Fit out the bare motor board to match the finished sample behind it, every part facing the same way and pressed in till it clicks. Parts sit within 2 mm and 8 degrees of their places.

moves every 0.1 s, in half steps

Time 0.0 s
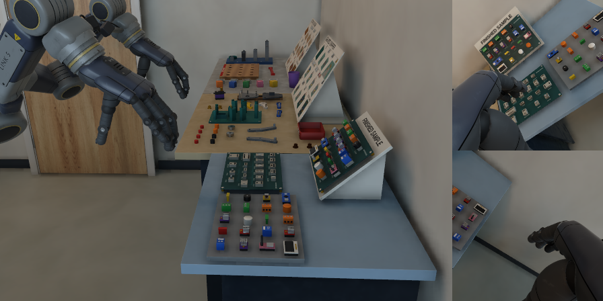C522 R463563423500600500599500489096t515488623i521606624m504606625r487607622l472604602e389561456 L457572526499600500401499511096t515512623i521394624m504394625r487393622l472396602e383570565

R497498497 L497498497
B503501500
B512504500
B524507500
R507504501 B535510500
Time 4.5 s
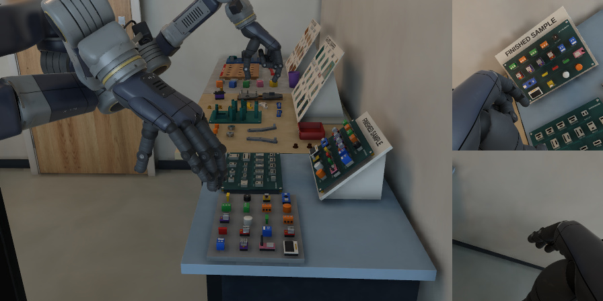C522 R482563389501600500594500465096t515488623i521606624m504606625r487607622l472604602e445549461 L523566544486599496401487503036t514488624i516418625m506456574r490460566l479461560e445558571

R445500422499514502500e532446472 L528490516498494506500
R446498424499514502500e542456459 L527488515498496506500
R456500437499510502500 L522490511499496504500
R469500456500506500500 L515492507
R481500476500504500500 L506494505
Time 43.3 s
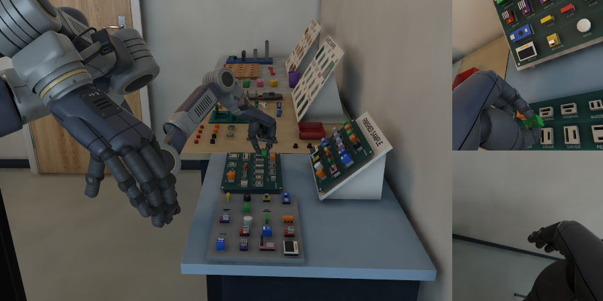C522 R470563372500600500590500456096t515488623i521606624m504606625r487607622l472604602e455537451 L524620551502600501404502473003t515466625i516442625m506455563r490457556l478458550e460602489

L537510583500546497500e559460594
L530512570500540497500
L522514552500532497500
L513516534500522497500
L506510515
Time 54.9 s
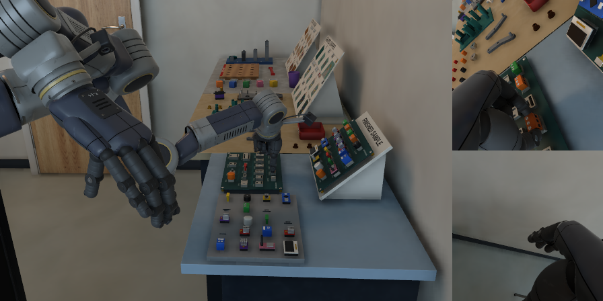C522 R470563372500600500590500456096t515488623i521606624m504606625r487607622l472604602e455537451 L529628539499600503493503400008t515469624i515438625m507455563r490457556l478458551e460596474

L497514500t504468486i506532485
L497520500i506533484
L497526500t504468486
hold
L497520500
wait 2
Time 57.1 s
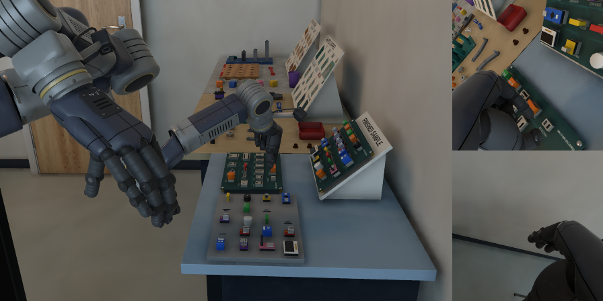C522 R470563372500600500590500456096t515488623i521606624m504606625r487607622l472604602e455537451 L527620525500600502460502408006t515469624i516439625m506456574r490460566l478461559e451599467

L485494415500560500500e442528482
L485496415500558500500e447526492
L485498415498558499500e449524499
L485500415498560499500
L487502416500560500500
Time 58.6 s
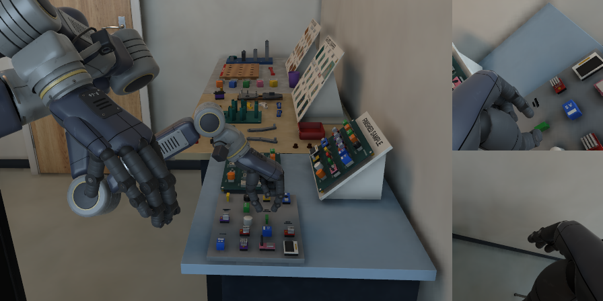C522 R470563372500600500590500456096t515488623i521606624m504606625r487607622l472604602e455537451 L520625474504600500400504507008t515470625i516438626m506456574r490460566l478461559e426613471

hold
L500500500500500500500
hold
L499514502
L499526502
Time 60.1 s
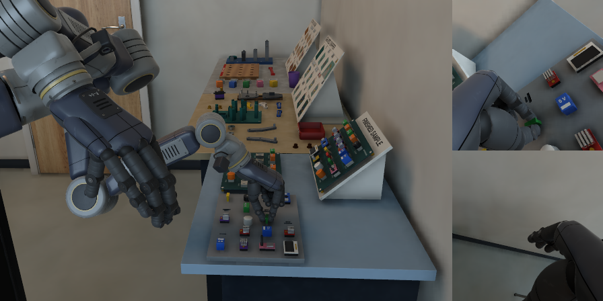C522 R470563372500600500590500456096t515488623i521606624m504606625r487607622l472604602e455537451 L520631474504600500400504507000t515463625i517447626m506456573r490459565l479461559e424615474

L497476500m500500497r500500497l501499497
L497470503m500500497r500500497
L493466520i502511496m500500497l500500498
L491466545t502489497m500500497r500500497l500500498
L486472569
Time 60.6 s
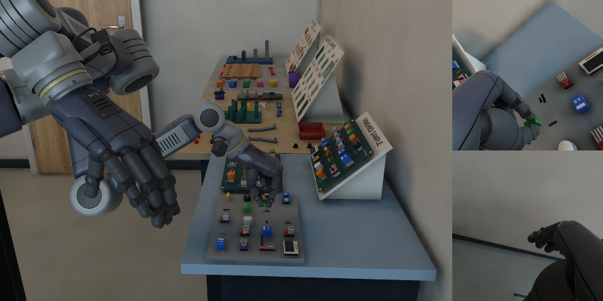C522 R470563372500600500590500456096t515488623i521606624m504606625r487607622l472604602e455537451 L519623479504600500400504507000t515462624i517447626m506456568r490460561l479460555e427613472

L482480587t502488496m500500497r500499497l500499498e522498508
L483488595e525498511
L483492595m500500497r500499498l500499498e530498517
L482496597e532498521
L482498597t503489496m500499498r500499498l500499498e536498522
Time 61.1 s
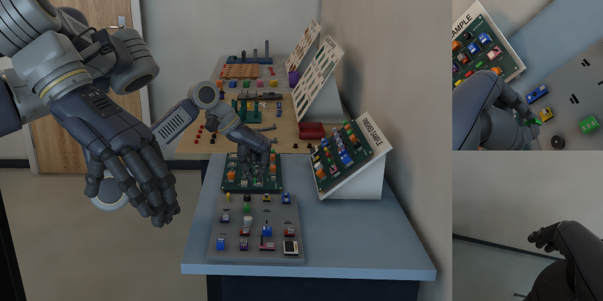C522 R470563372500600500590500456096t515488623i521606624m504606625r487607622l472604602e455537451 L515619505504600500400504507000t515462624i517447626m506456564r490458557l478459552e434613476

L482502597e538496524
L481506594e538494526
L483510582e534496528
L485514571e528498526
L490518552e515500520
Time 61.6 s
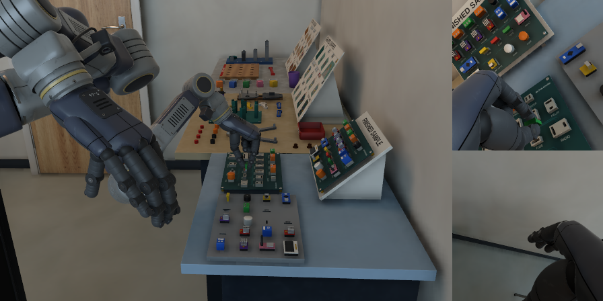C522 R470563373500600500590500456096t515488623i521606624m504606625r487607622l472604602e455537451 L511622529504600500400504508000t515462624i517447626m506455563r490458556l478458551e444612484

L493520533e503502513
L494512516
hold
hold
hold
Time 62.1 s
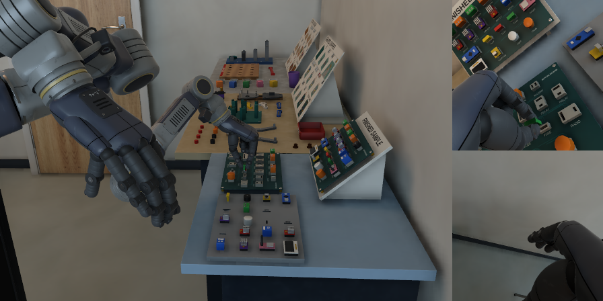C522 R470563372500600500590500456096t515488623i521606624m504606625r487607622l472604602e455537451 L510625534504600500400504507000t515462624i517447626m506455563r490458556l478458551e444612485

hold
L498502499504494498500
L497506497507486495500
L497508497507482495500
L497508497507484495500
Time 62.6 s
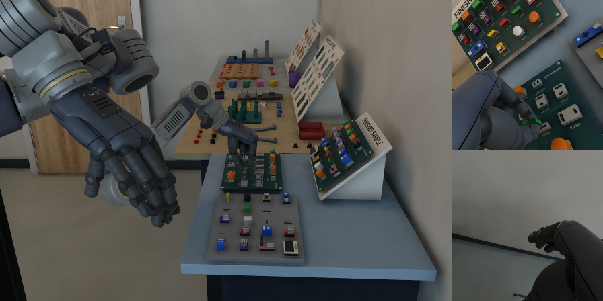C522 R470563372500600500590500456096t515488623i521606624m504606625r487607622l472604602e455537451 L510626534507600505400507497000t515462624i517447626m506455563r490458556l478458551e438614484

L497508497
L498506499501496498500
L498506499
L497506500
hold
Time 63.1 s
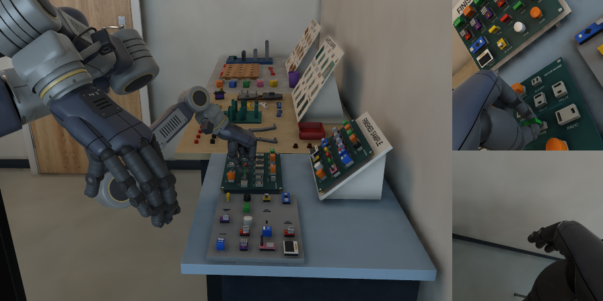C522 R470563372500600500590500456096t515488623i521606624m504606625r487607622l472604602e455537451 L510628534508600506400508495000t515462624i517447626m506455563r490458556l478458551e434616484

L498502499
hold
hold
L497508500t504487496i502513495r500499500
L497514500t504484494i502516493
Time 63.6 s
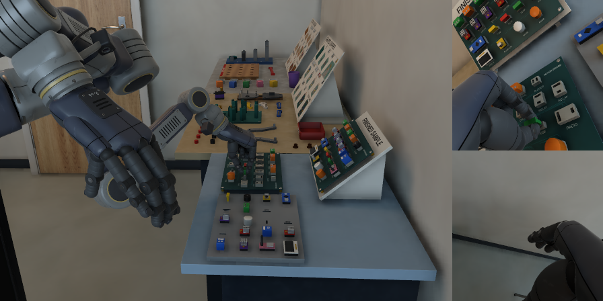C522 R470563372500600500590500456096t515488623i521606624m504606625r487607622l472604602e455537451 L510629534508599506400508494000t516461624i518447626m506455563r490457556l478458551e433616484

Lt504483494i502517493
Lm500500499
hold
L499508502
Lt504481492i502521490
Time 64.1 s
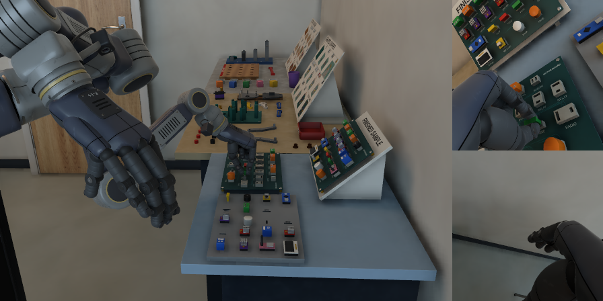C522 R470563372500600500590500456096t515488623i521606624m504606625r487607622l472604602e455537451 L510629534508599506401508494000t516461624i518447626m506455562r490457556l478458551e433616485

L500510500t505471486i504531482m500500501
L500512500t505469485i505532481
L497520500t506469484
L497526500
L497522503
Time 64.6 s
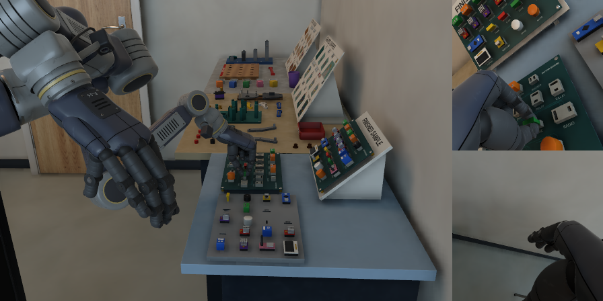C522 R470563372500600500590500456096t515488623i521606624m504606625r487607622l472604602e455537451 L510630534509599507401509494000t515460623i517447626m506455563r490457556l478458551e431617485

Lt504469484m500500499
hold
L499518502
L499516502t504477489i505525487
L500508503t501492498i501509497
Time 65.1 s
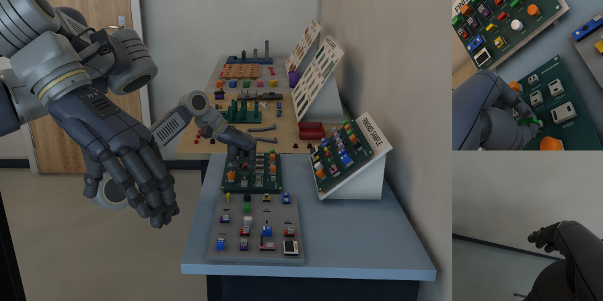C522 R470563372500600500590500456096t515488623i521606624m504606625r487607622l472604602e455537451 L510630533508599506401509494000t514460623i516447626m506455563r490457556l478458551e431617485

L500498503t500501500i500499500
L499498502t500502500i500498500
Lt500502500i500497500
Lt500503500i500496500
L497496500t501505500i499493500m500502504r500502503l501502503
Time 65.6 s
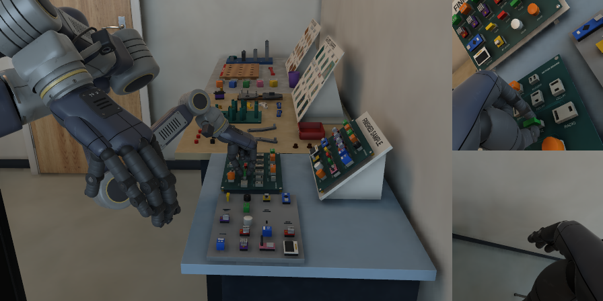C522 R470563373500600500590500456096t515488623i521606624m504606625r487607622l472604602e455537451 L510630534507600506400508495001t514465624i516443626m506455563r490457556l478458551e432617485

L498492499t501504500i499495500m500501507r500502506l500501503
L498488499t501501500m500501505r500501504l501502506
L498480499r500500502l500501504
L497470497t500501501i499498500m500499504r500500502e527488489
L492464485499502502500l500500502
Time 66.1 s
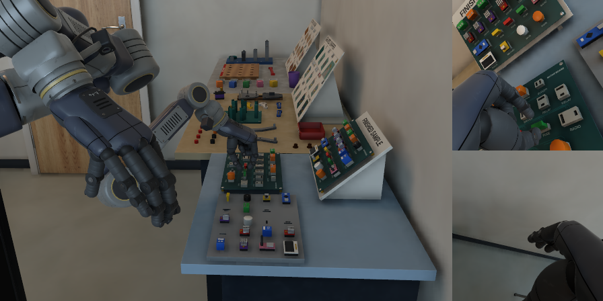C522 R470563373500600500590500456096t515488623i521606624m504606625r487607622l472604602e455537451 L510625533507600506400508495006t515468624i515438626m506456570r490459562l478460557e436615484

L486464464497506500500t500502500i500499500r500500502
L478472442497508500500m500500502r500500502l501500502
L469482425497508503500m500500502r500500502
L467492418496510505500r500500502e444512495
L469500419495510503500m500500501e439514504
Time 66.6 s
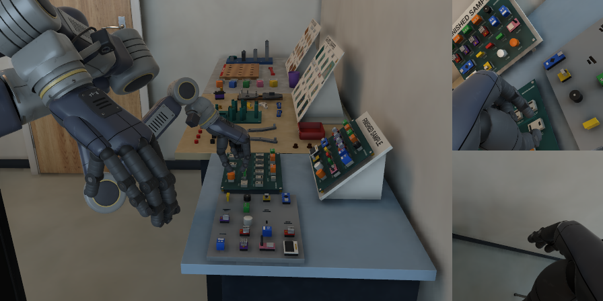C522 R470563372500600500590500456096t515488623i521606624m504606625r487607622l472604602e455537451 L503619515506600503400506503008t515469624i515437626m506456574r490459565l479460559e428617482

L472510427495510503500r500501501e436518520
L476516438496508502500r500501501e440518534
L482522456
L488524474499504502500
L493514489
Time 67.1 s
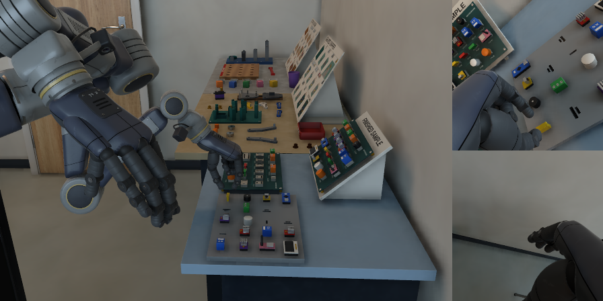C522 R470563372500600500590500456096t515488623i521606624m504606625r487607622l472604602e455537451 L498625502504600501400504508008t515469624i515437626m506456574r490460566l479460559e412621493

hold
hold
hold
L498516499497498500500
L500530500
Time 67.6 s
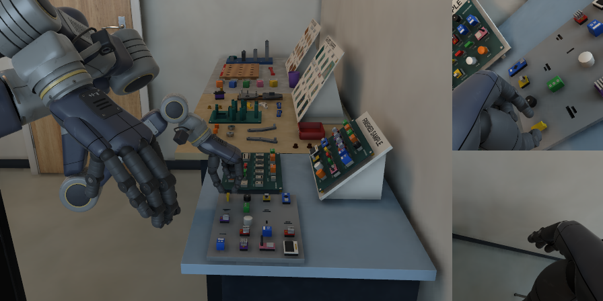C522 R470563372500600500590500456096t515488623i521606624m504606625r487607622l472604602e455537451 L498627502504600499400504507008t515469624i515437626m506456574r490460566l479460559e410622496

L499526502
L499518502t500497500i500505500
L497510500t500496500i500506500
L497504497t500496500i500506500
L498500499t500496500i501506500
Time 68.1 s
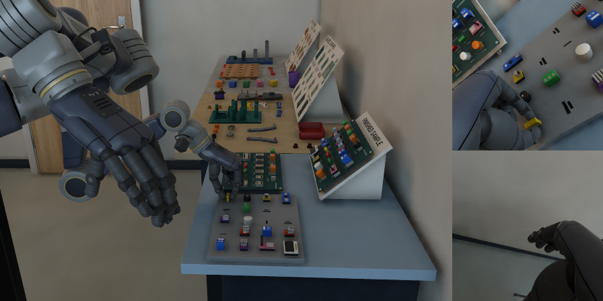C522 R470563372500600500590500456096t515488623i521606624m504606625r487607622l472604602e455537451 L498631502504600499400504507001t515466624i516443626m506456574r490460566l479460559e405622510

Lt500496500i501506499
Lt500496500i501506499
Lt500499500i500503499
L498494499t501495498i501506498m500500499r500500499
L498486499t501491496i502510496m500500497r500500497l500500497
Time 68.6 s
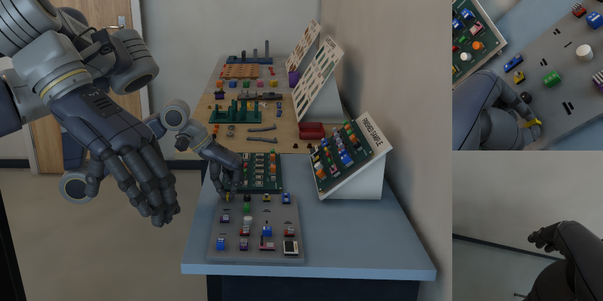C522 R470563373500600500590500456096t515488623i521606624m504606625r487607622l472604602e455537451 L498630502504600499400504507000t515464624i516447626m506456573r490460565l479460559e406622508

L497478500t501488496i502512496
L497472503i502511496m500500497r500500497e532494406
L502466523t501490497m500500497r500500497l501499498e554484392
L508464543m500500497r500500497l501499498e578476407
L517472569i501510496m500500497r500500497l501499498e598474439
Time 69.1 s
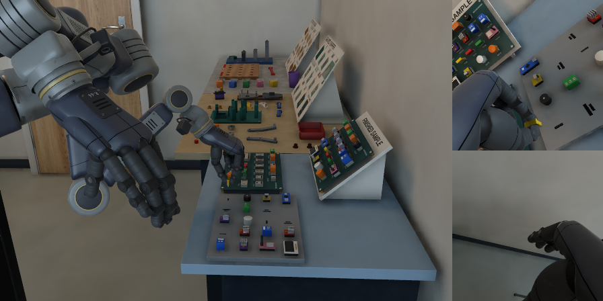C522 R470563372500600500590500456096t515488623i521606624m504606625r487607622l472604602e455537451 L500622509504600499400504507000t515463624i517448625m506456568r490460561l479460555e418619485

L524480590m500500497r500500497l500500498e608472471
L523488600e606470498
L522494602t502489496m500500497r500499498l500500498e597470518
L522500602e587472534
L521504599e576472543
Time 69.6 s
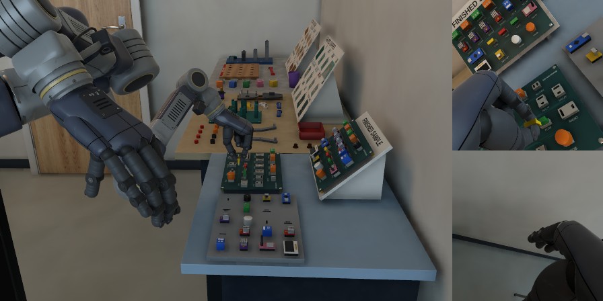C522 R470563372500600500590500456096t515488623i521606624m504606625r487607622l472604602e455537451 L507620536504600498400504508000t515463624i517448625m507456564r491459558l479459552e446611485

L520508588t502490497m500499498r499499499l500499499
L518514575
L511520556
L506522534r500499499
L503512515
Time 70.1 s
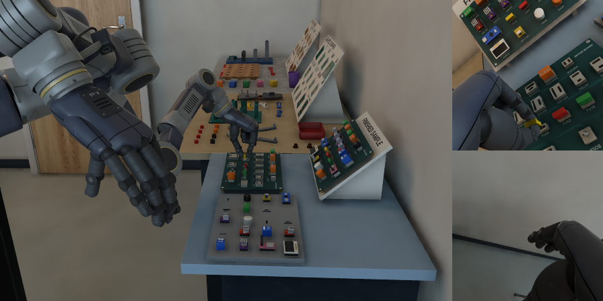C522 R470563373500600500590500456096t515488623i521606624m504606625r487607622l472604602e455537451 L511625553504600498400504508000t515463624i517448625m507455563r490458556l478458551e457607495

L499502504503500500500
hold
hold
hold
L498504496500488497500
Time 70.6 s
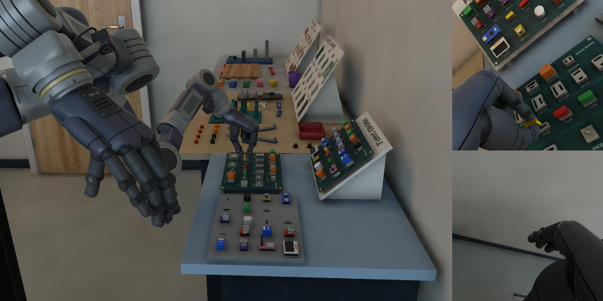C522 R470563373500600500590500456096t515488623i521606624m504606625r487607622l472604602e455537451 L511625553504600500400504506000t515463624i517448625m507455563r490458556l478458551e456607496

L500510494498478496500
L498510496497484497500
L498508499
L500506500
L498506499
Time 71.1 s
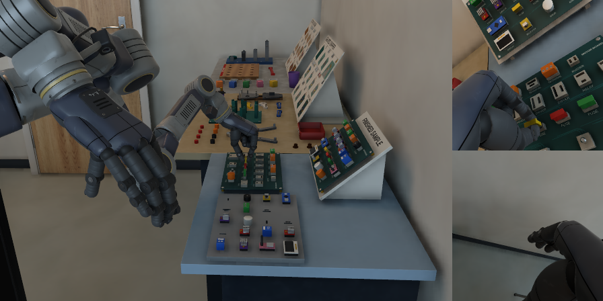C522 R470563373500600500590500456096t515488623i521606624m504606625r487607622l472604602e455537451 L512628552506600498400506497000t515463624i517448625m507455563r490458556l478458551e453609493

hold
hold
L497498500
L497494500
hold
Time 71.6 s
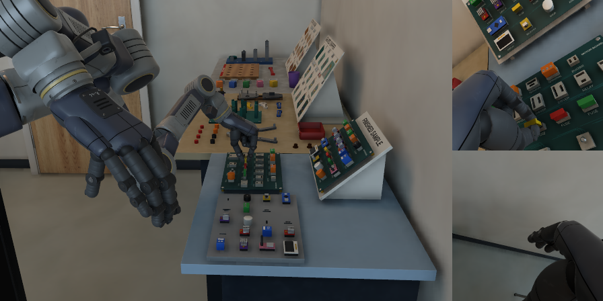C522 R470563373500600500590500456096t515488623i521606624m504606625r487607622l472604602e455537451 L512628552506600499400505497000t515463624i517448625m507455563r490458556l478458551e453609493

L498496499
hold
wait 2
L497498500t503489496i502509496r500499499
hold
L498500499e504496495
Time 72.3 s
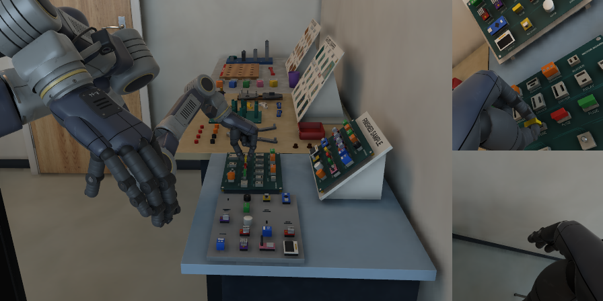C522 R470563373500600500590500456096t515488623i521606624m504606625r487607622l472604602e455537451 L512628553506600499400506497000t515462623i517447625m507455563r490457556l478458551e453608493

L498504499
L498504499
hold
L498500499
hold
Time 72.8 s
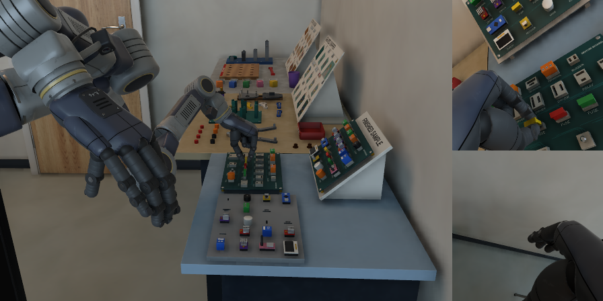C522 R470563373500600500590500456096t515488623i521606624m504606625r487607622l472604602e455537451 L512628553506600499400506497000t516462623i517447625m507455563r490457556l478458551e454608492

hold
L498496499
L498492499
L497492500
hold
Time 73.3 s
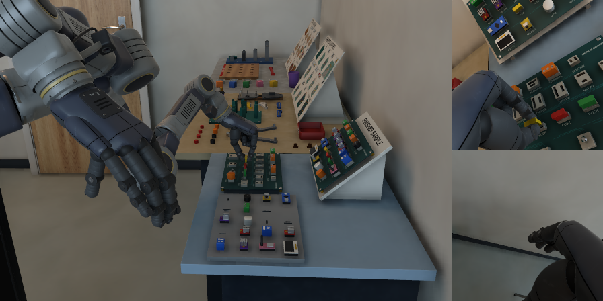C522 R470563373500600500590500456096t515488623i521606624m504606625r487607622l472604602e455537451 L512627553506600499400505497000t516462623i517447625m507455563r490457556l478458551e454608493

hold
hold
L498498499500498500500
L498500499
hold
L497500500
